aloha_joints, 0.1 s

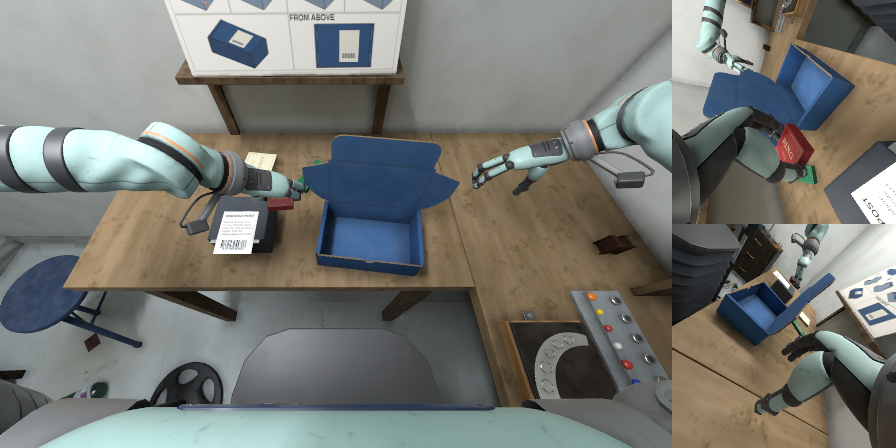R joints 34 82 -23 101 145 -83 -38, 441 -326 138, 2 8 -100, 18 98 8, 70, tips 13 -2 105, 18 80 105, 3 81 105. L joints 84 75 -80 136 73 -45 11, 417 109 138, 42 3 -91, -8 100 0, 43, tips 13 -11 104, 18 -67 105, 3 -67 105. Torso joints 229. Base. Head 0 52. Camera 138 0 516, 50 0 -87, 0 -100 0
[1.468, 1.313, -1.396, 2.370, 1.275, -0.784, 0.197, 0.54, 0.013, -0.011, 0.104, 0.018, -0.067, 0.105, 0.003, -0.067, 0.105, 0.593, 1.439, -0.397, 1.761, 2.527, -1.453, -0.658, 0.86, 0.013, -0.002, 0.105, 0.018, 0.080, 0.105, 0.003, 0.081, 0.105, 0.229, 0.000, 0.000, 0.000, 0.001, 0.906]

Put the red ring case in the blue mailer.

[1.485, 1.135, -1.400, 2.373, 1.200, -0.873, 0.326, 0.35, 0.013, -0.038, 0.098, 0.018, -0.051, 0.103, 0.004, -0.056, 0.103, 0.595, 1.439, -0.397, 1.760, 2.527, -1.454, -0.657, 0.86, 0.013, -0.001, 0.105, 0.018, 0.080, 0.105, 0.003, 0.081, 0.105, 0.228, 0.000, 0.000, 0.000, 0.001, 0.906]
